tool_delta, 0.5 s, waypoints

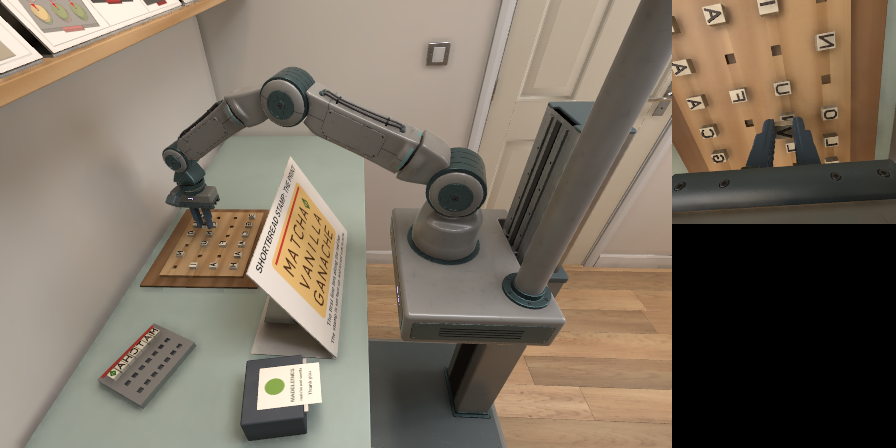R -401 635 785, -1 100 0, -99 -1 12, 19. Base. Camera 710, -2 64 77, 100 3 0

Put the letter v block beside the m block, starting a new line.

R697476494500500519490 B500500500
